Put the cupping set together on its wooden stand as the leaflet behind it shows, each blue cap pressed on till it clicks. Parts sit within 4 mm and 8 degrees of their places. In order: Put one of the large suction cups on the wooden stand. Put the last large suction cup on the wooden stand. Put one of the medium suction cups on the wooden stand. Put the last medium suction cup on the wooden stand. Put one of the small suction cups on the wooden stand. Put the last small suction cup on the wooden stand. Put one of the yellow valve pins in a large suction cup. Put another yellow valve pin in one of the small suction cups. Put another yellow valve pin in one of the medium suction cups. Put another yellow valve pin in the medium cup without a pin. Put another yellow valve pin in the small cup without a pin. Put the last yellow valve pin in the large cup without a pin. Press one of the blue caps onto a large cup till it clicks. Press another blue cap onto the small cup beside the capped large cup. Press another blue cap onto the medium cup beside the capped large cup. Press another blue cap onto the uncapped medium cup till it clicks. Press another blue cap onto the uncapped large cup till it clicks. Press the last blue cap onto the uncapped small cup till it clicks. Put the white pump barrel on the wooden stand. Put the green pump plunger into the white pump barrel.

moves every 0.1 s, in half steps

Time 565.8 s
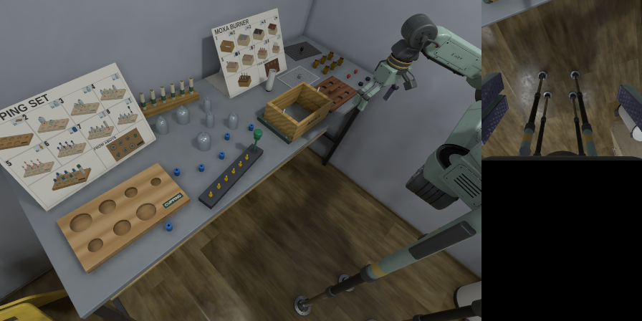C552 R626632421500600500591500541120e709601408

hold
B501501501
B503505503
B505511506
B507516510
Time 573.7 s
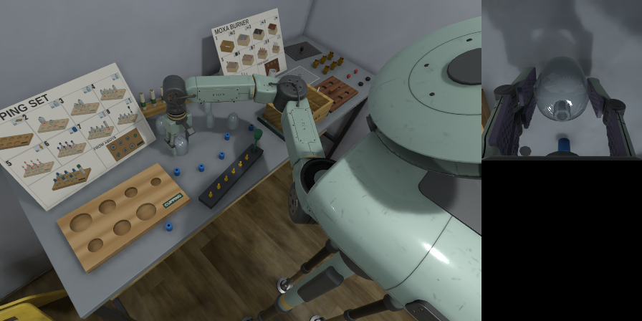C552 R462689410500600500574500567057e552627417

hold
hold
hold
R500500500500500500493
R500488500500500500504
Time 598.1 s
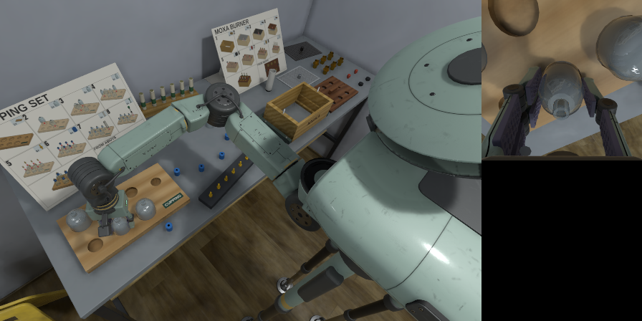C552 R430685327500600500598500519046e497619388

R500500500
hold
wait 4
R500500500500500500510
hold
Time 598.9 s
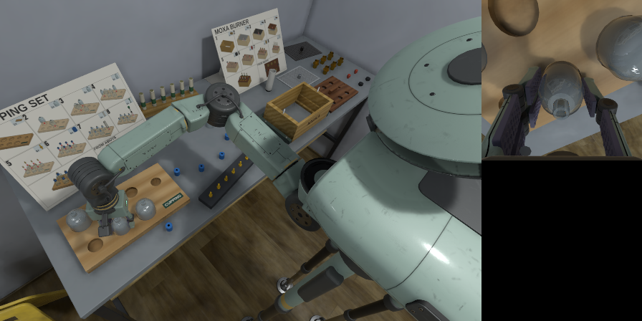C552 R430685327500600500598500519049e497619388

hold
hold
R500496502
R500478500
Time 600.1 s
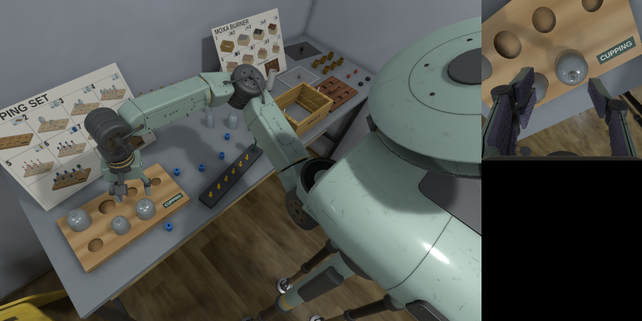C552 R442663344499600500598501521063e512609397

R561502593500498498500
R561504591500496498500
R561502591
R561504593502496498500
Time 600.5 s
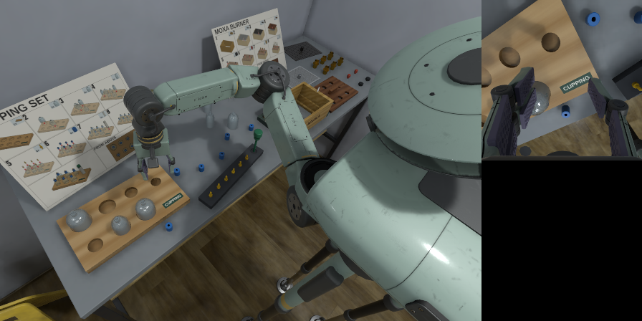C552 R455663364499600500597501523063e531612408

R561502589
R563504590500496498500
R561502591500496500500
R561502591
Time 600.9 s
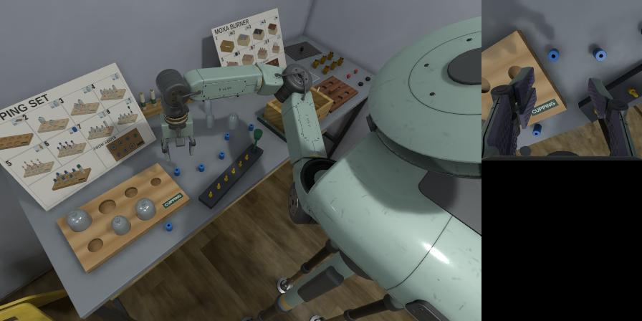C552 R468664383499600500597501526063e550616414

R561502591502496498500
R559502591500496498500
R559502591500496498500
R561502591
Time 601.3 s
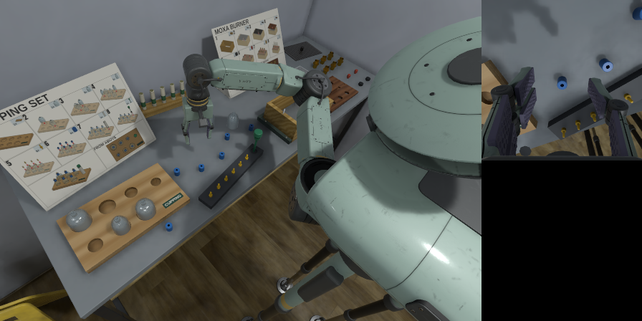C552 R481664402500600500596500529063e567620416

R563502590502498500500e572504492
R561502589502496500500e569480482
R561502591e561484482
R559502589500498498500e549500487
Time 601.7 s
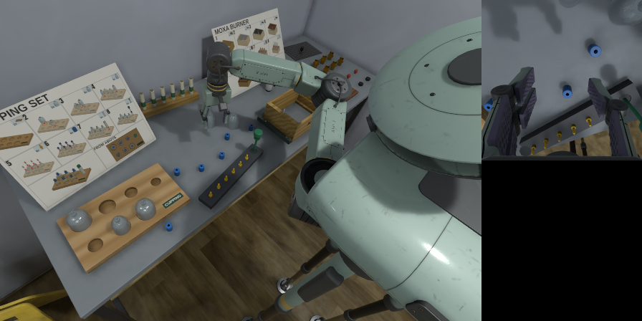C552 R495664422500600500595500531063e582619413

R561504589500498500500
R561504589502498500500
R559504589502498500500
R551518577
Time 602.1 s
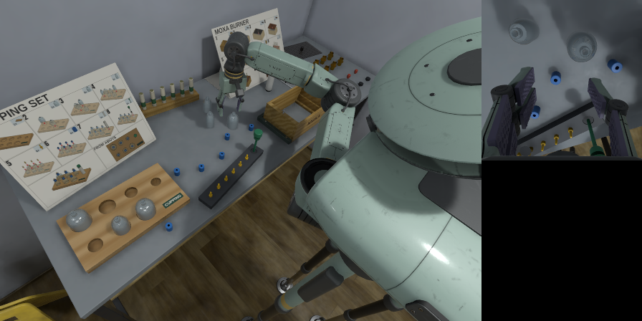C552 R508666441499600500595501532063e591622411

R542530562502498498500
R526534539
R511530517
R502518504
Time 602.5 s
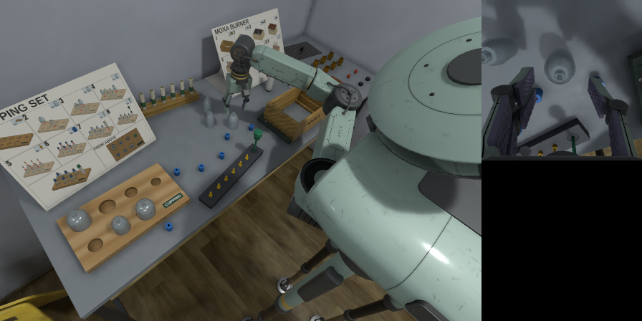C552 R512672448500600500594500533063e593626411

R500508500500500500500
hold
hold
R496520500
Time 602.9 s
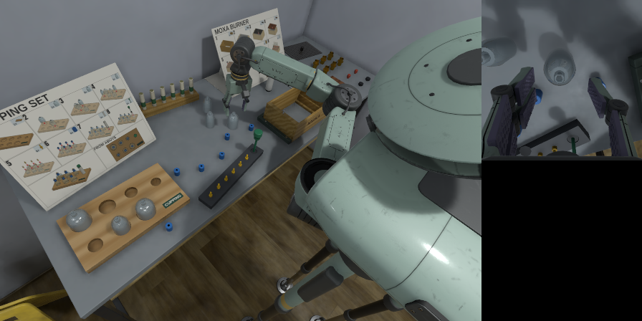C552 R512673448500600500594500533063e594626411

R492540502
R494558502
R498562502
R500550500
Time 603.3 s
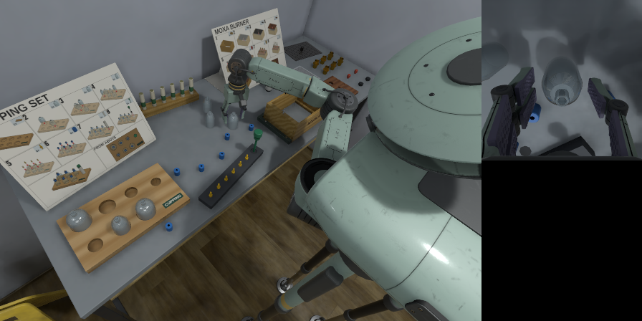C552 R511685448500600500594500533063e593632412

R500534500
R500516500
hold
hold
R500500500500500500479
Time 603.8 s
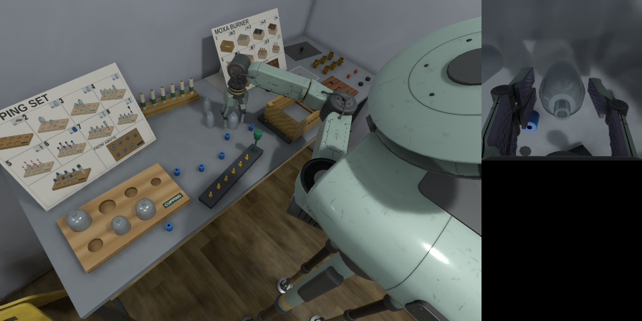C552 R511688448500600500594500533063e594634412

hold
hold
hold
hold
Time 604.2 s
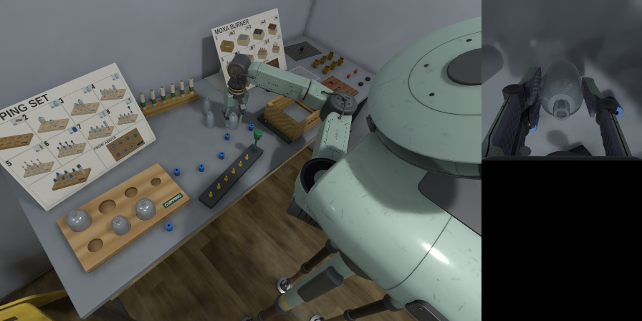C552 R511688448500600500594500533047e594634412

hold
R500496500
R498478498500500500493
R494458492500500500504
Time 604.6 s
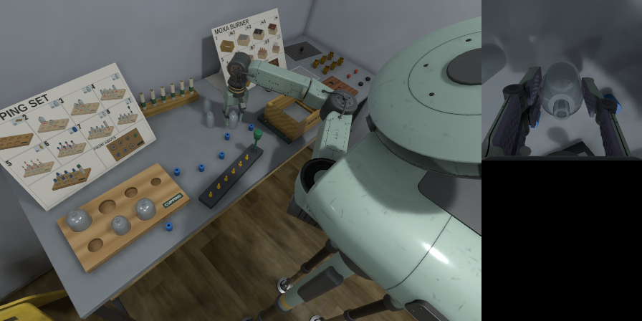C552 R511686448500600500594500533046e594633412

R480446469500502500500
R465444444500506500500
R449462423500508500500
R439480413500508500500
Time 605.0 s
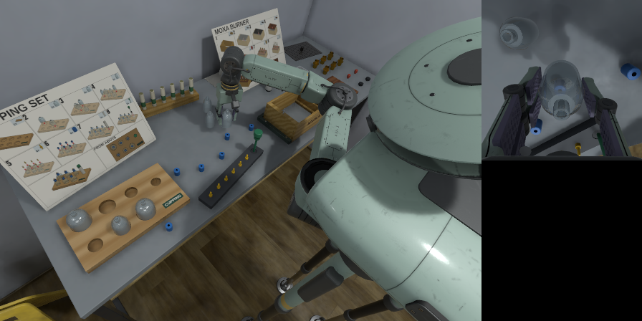C552 R502676435500600501596500529046e590627412

R433492408498510500500
R433496408498510500500
R430498406498512500500
R427498408500512502500
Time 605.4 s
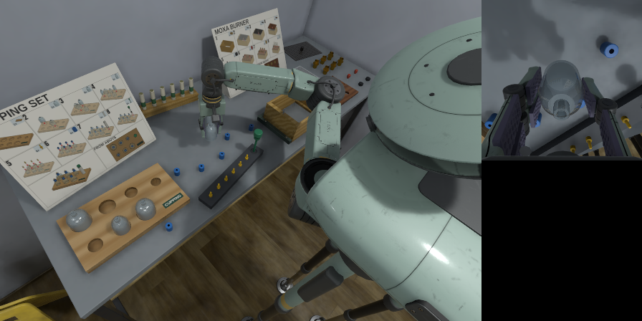C552 R488675415500600500598499521046e579623415

R425496410500512502500
R427496412498514500500
R425496412498514500500
R423498412500514502500
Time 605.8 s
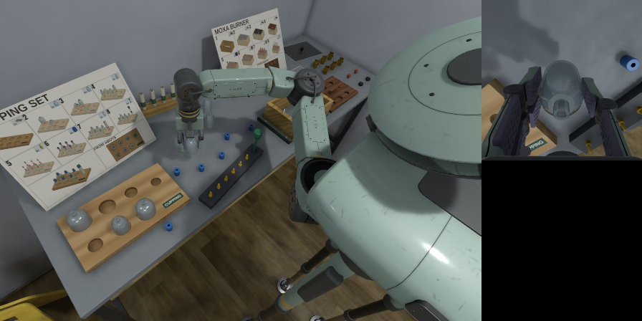C552 R472674396501600500599499511046e562620416

R423498416500512502500
R421496416498512502500
R419496419498514500500
R417496417500514500500
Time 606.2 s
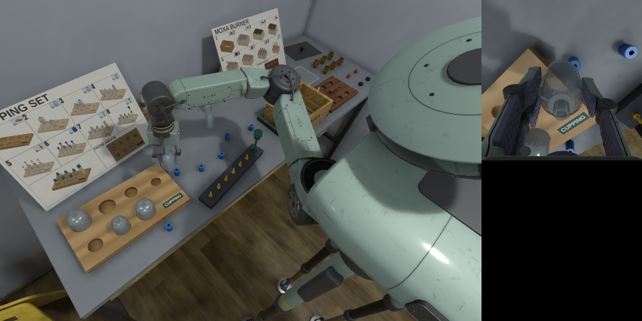C552 R455673378501600500600499501046e541617413

R417496419500512502500
R417496421500512502500
R415498423500512502500
R411498423500512502500
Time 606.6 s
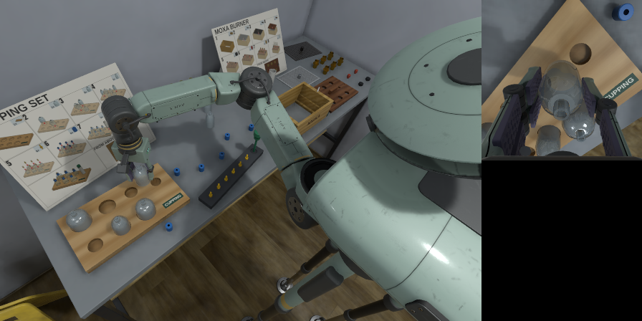C552 R437673361501600500600499492046e519615404

R411496425500510502500
R412498427500508502500
R422512438500508502500
R433524446500506502500
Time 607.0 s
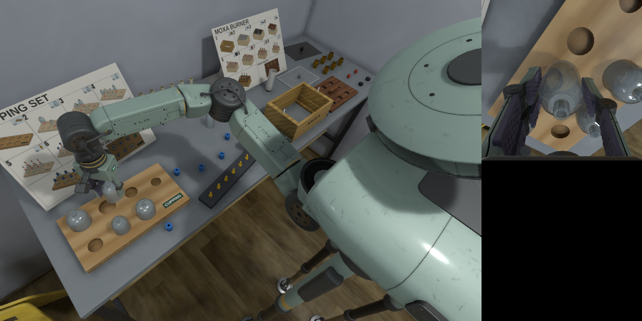C552 R419674347501600500599499485046e500616390

R456532466
R477532485
R494526500
R498516502498500502500
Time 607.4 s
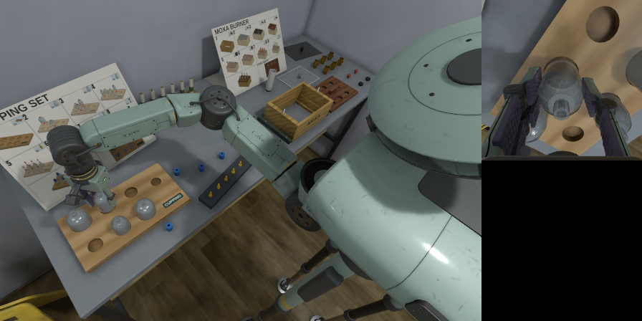C552 R415680343500600500599500485046e494620385

R500506502
hold
hold
R500502500
R500506500
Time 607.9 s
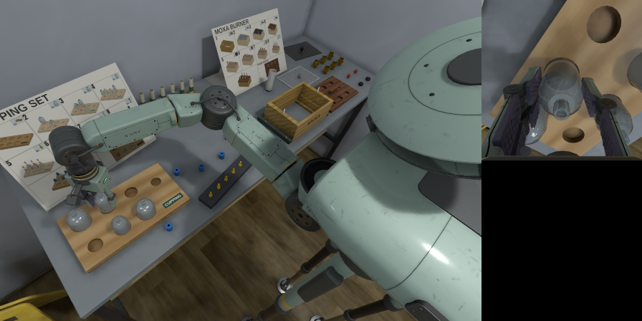C552 R415681343500600500599500485046e495620386

R500510500
R500510500
R500510500
R500512500
